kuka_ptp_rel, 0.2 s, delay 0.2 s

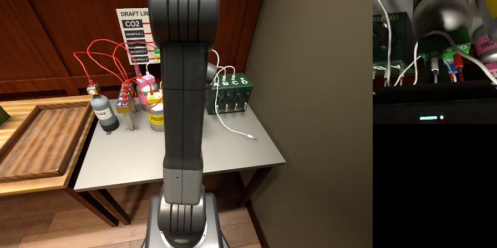R joints 6 27 92 22 20 -29, 630 -89 235, 67 6 -74, -9 100 0, 14. Torso joints 403. Base. Head -2 45. Camera -87 -4 697, 71 -3 -71, -4 -100 0

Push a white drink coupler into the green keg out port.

GRIP(29.3)
